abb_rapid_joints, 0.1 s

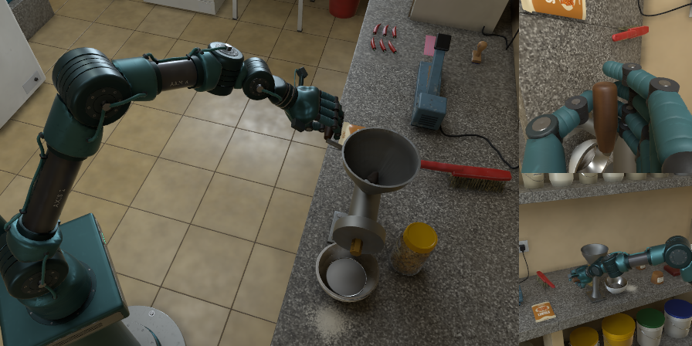R joints -9 31 86 28 15 28, 790 -33 1082, 70 -34 -62, 45 -46 77, 10, tips 0 -17 144, 35 6 146, 12 14 147, -12 8 147, -35 5 146. Camera 282 -603 1867, 28 53 -80, 89 -46 0
MoveAbsJ [-8.7,30.8,85.9,27.5,15.4,27.6], vmax, fine, tool0;
g_MoveTo 10.3;
Set_thumb [0.0,-17.5,143.6];
Set_index [34.5,5.7,145.7];
Set_middle [11.5,14.0,146.7];
Set_ring [-11.5,8.2,147.0];
Set_little [-34.5,5.4,145.7];

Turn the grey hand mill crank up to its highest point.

MoveAbsJ [-7.8,30.5,82.7,26.9,18.8,26.1], vmax, fine, tool0;
g_MoveTo 0.0;
Set_thumb [0.0,-13.9,142.1];
Set_index [34.5,5.8,145.7];
Set_middle [11.5,11.1,145.4];
Set_ring [-11.5,4.3,145.1];
Set_little [-34.5,5.8,145.7];
